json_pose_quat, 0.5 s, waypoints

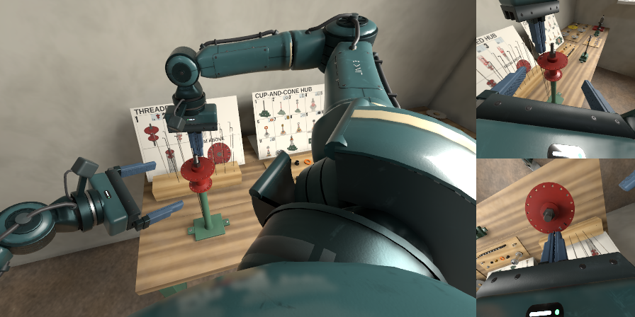R 392 -341 310, -2 2 -100, 77 64 0, 1. L 373 -209 314, -17 -92 -34, -94 25 -21, 110. Base. Head -55 43. Camera 76 -68 658, 42 -60 -68, -82 -57 0
{"right": {"position": [0.392, -0.341, 0.310], "rotation": [0.013, -0.424, -0.905, -0.007], "gripper": 0.001}, "left": {"position": [0.373, -0.209, 0.314], "rotation": [0.399, 0.449, -0.684, 0.414], "gripper": 0.110}, "base": [0.000, 0.000, 0.000], "head": [-0.965, 0.750]}

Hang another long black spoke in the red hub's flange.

{"right": {"rotation": [0.012, -0.429, -0.903, -0.008], "gripper": 0.022}, "left": {"rotation": [0.398, 0.447, -0.686, 0.413]}, "base": [0.000, 0.000, -0.001], "head": [-0.964, 0.750]}
